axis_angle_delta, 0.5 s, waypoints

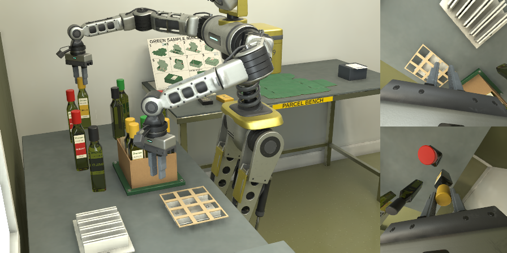R 560 -426 1003, 0 -1 -100, 67 -75 0, 33. L 437 391 922, 0 0 -100, 52 -85 0, 22. Base. Camera 714 1587 1522, -28 -89 -35, -95 31 -3

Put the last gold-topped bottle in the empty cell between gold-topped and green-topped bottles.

right position: -6.4 16.7 7.2; rotation: 0.23 -0.10 0.97 3.2; gripper: 0.0
left position: 0.0 0.0 0.0; rotation: -0.46 -0.88 -0.11 0.1
base: 0.0 0.0 0.0
